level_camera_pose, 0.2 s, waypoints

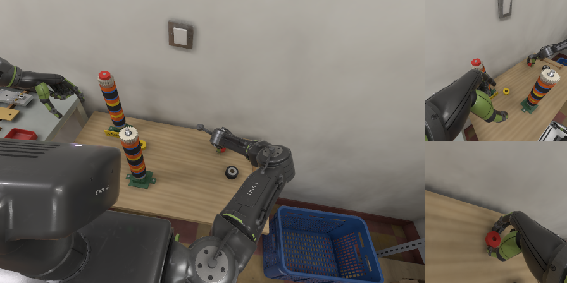R 155 850 615, 0 100 1, 53 -1 85, 36, tips 15 19 125, 24 71 126, 6 71 126, -10 40 66, -21 39 60. L -380 531 500, 44 87 -22, -45 0 -89, 48, tips 15 -4 125, 15 -90 126, 6 -43 74, -10 -41 66, -22 -39 59. Base. Camera 868, 10 79 60, 99 -13 0
R539713404500600501553499585036t500500500i500500500m500500500r500500500l500500500 L405633375544587478455500411048t500500500i500500500m500500500r500500500l500500500 B500500500

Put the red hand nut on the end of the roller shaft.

R539713404500600501553499585021t501508498i500497499m500497498r500500498l500500499 L405633375544587478455500411047i500499500m500500499l501500500
